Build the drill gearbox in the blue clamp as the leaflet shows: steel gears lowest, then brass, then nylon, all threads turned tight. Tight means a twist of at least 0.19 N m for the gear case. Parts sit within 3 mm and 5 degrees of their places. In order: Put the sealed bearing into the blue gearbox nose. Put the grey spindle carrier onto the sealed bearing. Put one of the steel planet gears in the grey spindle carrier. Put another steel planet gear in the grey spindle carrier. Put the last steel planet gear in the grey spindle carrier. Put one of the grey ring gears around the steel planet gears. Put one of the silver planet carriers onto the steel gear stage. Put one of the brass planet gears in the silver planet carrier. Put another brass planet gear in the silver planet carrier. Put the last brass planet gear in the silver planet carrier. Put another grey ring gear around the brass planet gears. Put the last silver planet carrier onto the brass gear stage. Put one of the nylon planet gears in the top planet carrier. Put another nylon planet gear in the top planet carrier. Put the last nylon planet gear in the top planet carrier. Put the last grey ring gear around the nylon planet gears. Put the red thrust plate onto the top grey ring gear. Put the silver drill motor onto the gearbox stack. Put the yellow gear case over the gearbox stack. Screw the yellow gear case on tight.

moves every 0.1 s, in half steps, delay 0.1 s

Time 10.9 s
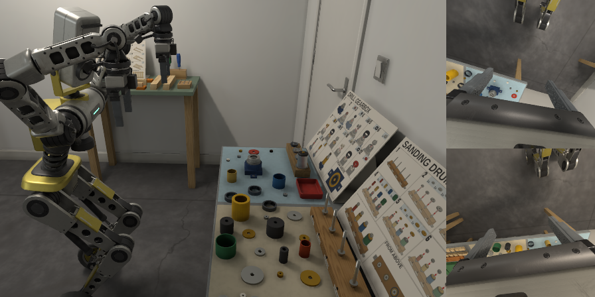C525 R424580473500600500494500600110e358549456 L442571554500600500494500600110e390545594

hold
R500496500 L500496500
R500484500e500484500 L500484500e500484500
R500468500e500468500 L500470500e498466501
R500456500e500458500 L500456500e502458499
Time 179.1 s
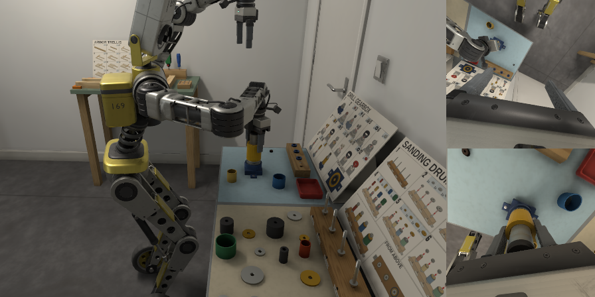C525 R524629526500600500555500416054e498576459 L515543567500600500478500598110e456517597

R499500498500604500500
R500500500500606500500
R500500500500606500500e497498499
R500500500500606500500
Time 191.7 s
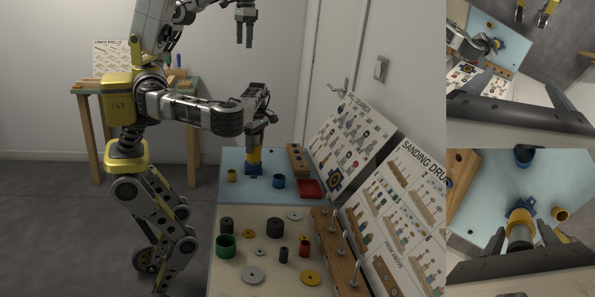C525 R524630526500600500447500415066e498576459 L514543567500600500478500597110e456516597

R500500500500394500500e498494501
R498500501500394500500
R500500500500394500500
R500500500500416500500
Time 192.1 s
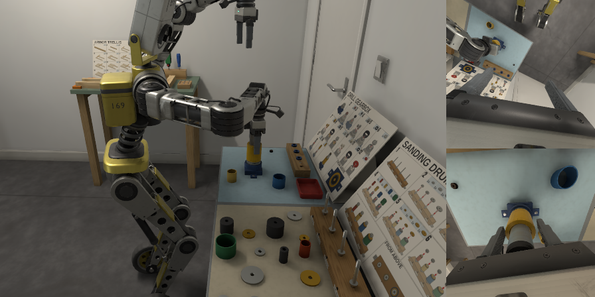C525 R524630526500600500513500401066e498575459 L515543567500600500478500597110e456516597

R500500500500458500500
hold
hold
R500500500500502500493
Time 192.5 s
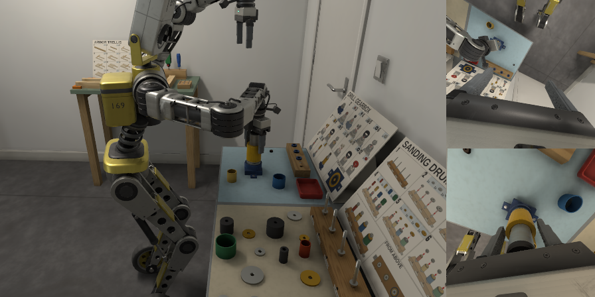C525 R524630526500600500557500418066e498576459 L515543567500600500478500597110e456516597

hold
hold
R500500500500500500493
hold
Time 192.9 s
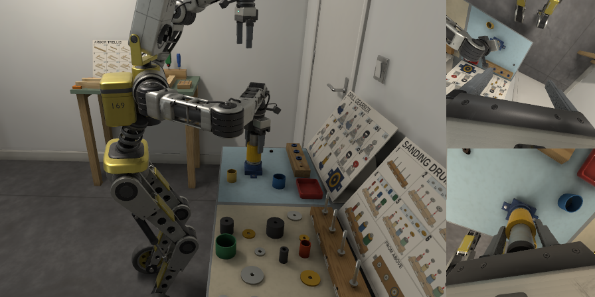C525 R524630526500600500557500418059e498576459 L515543567500600500478500597110e456516597

R500500500500500500493
hold
hold
R500500500500508500500
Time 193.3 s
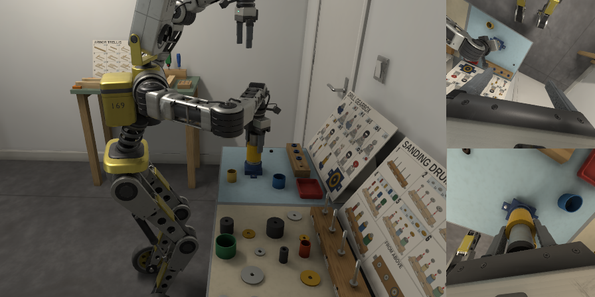C525 R524630526500600500557500418054e498576459 L515543567500600500478500597110e456516597

R500500500500544500500
R500500500500584500500
R500500500500602500500e502498499
R500500500500606500500
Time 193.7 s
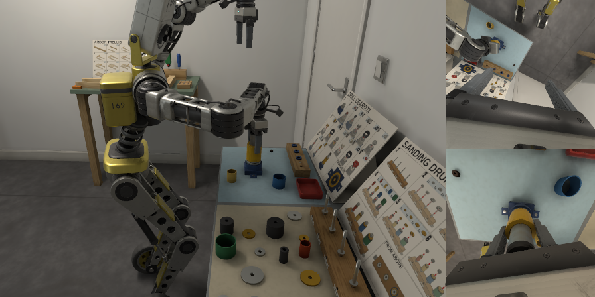C525 R524630526500600500519500402054e498576459 L515543567500600500478500597110e456516597

R500500500500606500500
R500500500500606500500e502498499
R500500500500606500500
R500500500500608500500
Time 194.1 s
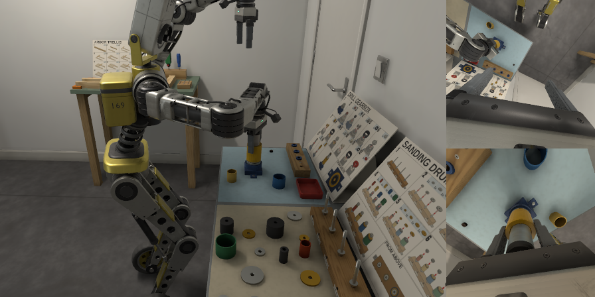C525 R524630526500600500444500417054e498576459 L515543567500600500478500597110e456516598

R500500500500608500500e501498497
R500500500500606500500 Le503506498
R500500500500606500500
R499500498500606500500e497498499
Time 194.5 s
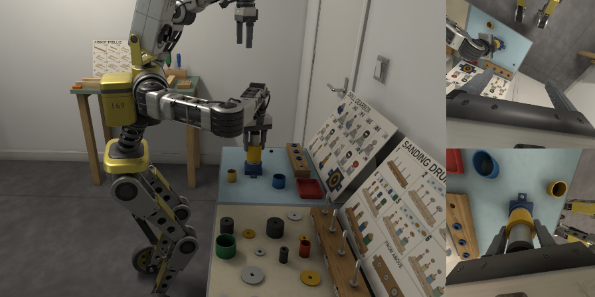C525 R524630526500600500402500482054e498576459 L515543567500600500478500597110e456516598

R499500498500606500500
R499500498500608500500
R500500500500608500500
R500500500500606500500e500496500
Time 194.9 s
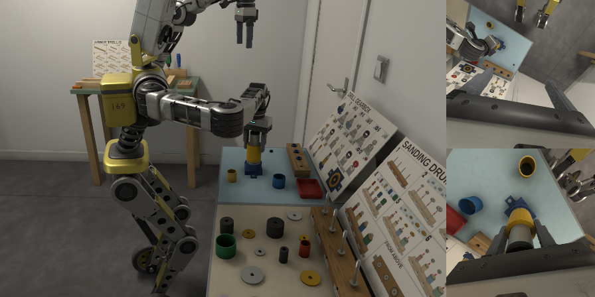C525 R524630526500600500413500549054e498576459 L515543567500600500478500597110e456517597

R499500498500606500500
R499500498500606500500
R499500498500608500500
R500500500500608500500e500498500
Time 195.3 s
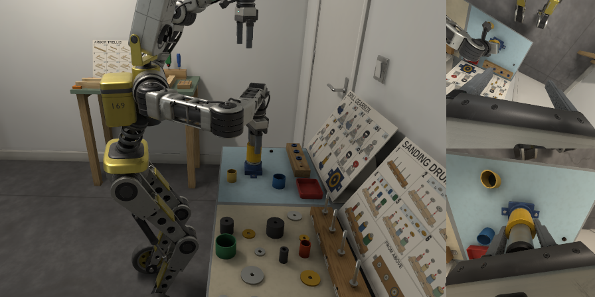C525 R524630526500600500473500596054e497576459 L515543567500600500478500597110e456517597

R500500500500606500500
R500500500500606500500
R500500500500606500500e498498501
R500500500500606500500
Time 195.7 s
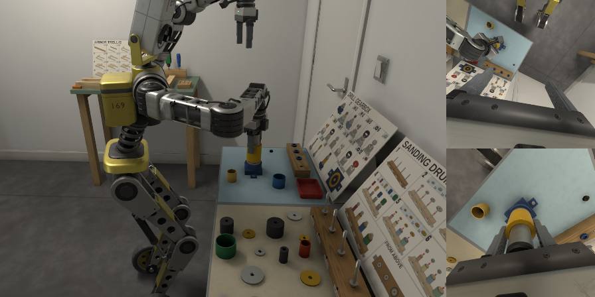C525 R524630526500600500558500582054e497576459 L515542567500600500478500597110e456516598

R500500500500608500500
R500500500500602500500
R500500500500566500500e499496498
R500500500500526500504
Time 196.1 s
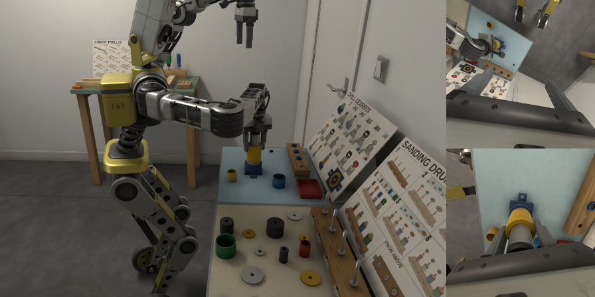C525 R524630526500600500597500524055e498576459 L514543567500600500478500598110e456517597

R500500500500508500500
hold
hold
hold
R500500500500502500521
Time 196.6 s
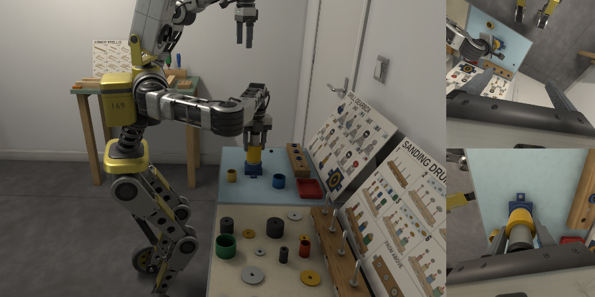C525 R524630526500600500598500519054e498575459 L515543567500600500478500597110e456516597

hold
hold
hold
R500484500
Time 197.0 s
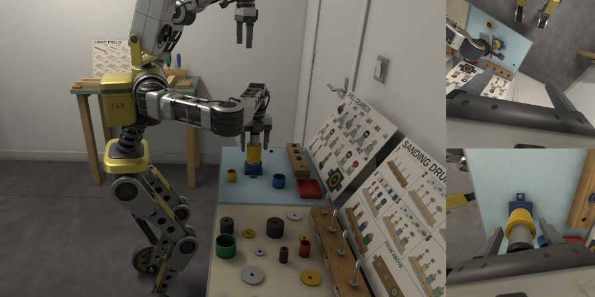C525 R524630526500600500598500518075e498575459 L515543567500600500478500597110e456516597

R500456500
R500434500
R500428500
R499422494
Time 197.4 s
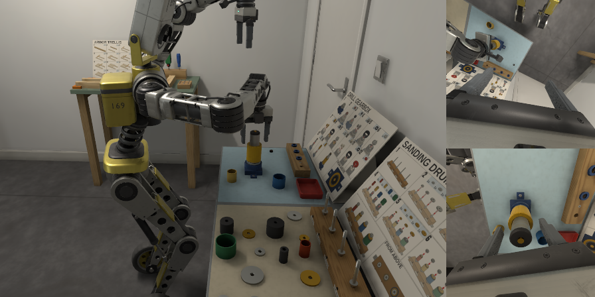C525 R524620526500600500598500518075e498573459 L514543567500600500478500597110e456516598

R496414484500498500500
R492426470500488500500
R487456452500474500500e471486468
R483484438500466500500e458498455
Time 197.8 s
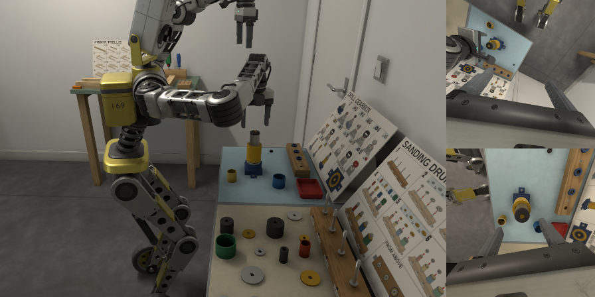C525 R523604521501600500597499524075e496567458 L514543567500600500478500597110e456516598

R480498429501462502500
R481502430499464503500
R484504440498470501500
R489504456500478500500
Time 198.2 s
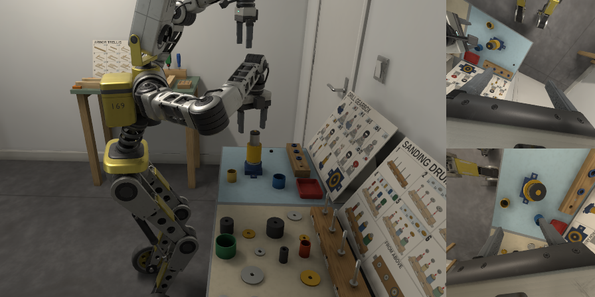C525 R519603507500600500587500549075e486568447 L514543567500600500478500598110e456517597

R492504470500486500500
R495502482498492501500
R497500490498496501500
R500500496500498500500
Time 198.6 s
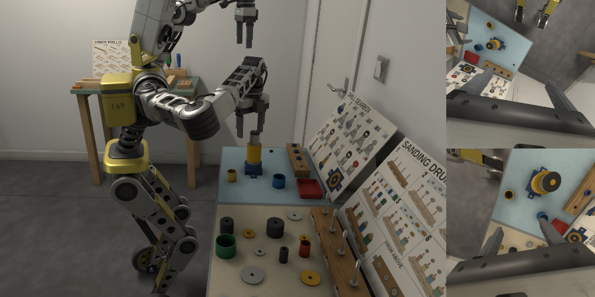C525 R517604501500600500582500557075e480570443 L515543567500600500478500597110e456517597

hold
hold
hold
hold
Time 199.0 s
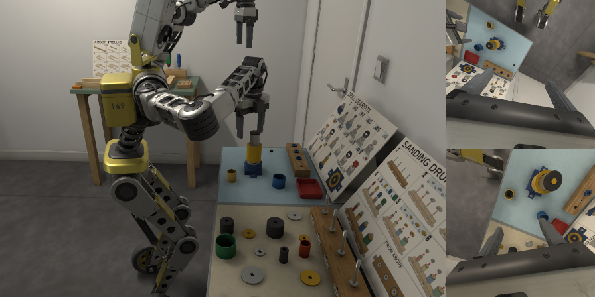C525 R517604501500600500582500558075e480570443 L515543567500600500478500597110e456517597

hold
hold
hold
hold
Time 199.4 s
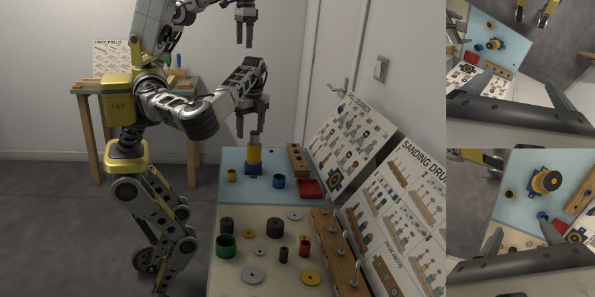C525 R517604501500600500582500558075e480570443 L515543567500600500478500597110e456517597

hold
hold
hold
hold
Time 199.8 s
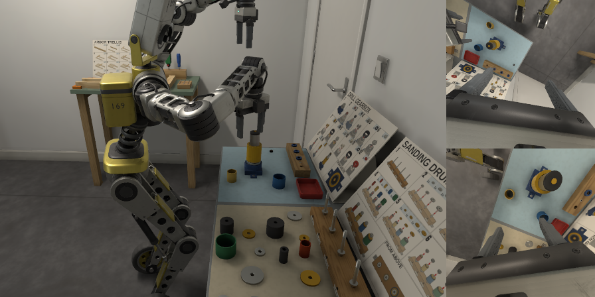C525 R517604501500600500582500558075e480570443 L515543567500600500478500597110e456517597

done
